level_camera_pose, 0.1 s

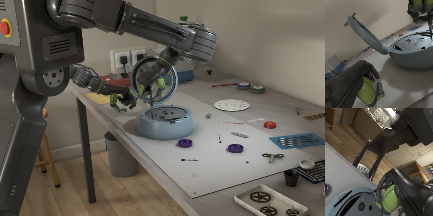R -61 438 1308, -10 99 1, -86 -8 -50, 0, tips 17 36 106, 19 53 109, 6 45 63, -10 43 55, -22 42 50. L -152 528 1491, 36 93 -8, -88 31 -36, 3, tips 17 -34 107, 18 -60 107, 6 -43 74, -10 -40 66, -21 -39 59. Base. Camera 554, -1 33 94, 100 4 0
R485610577490599501414492450000t500500500i500500500m500500500r500500500l500500500 L462632623536593492412531464003t500500500i500500500m500500500r500500500l500500500 B500500500

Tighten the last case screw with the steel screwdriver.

R485610577491599505401491491000t501512494i503488492r500500501 Lm500500499
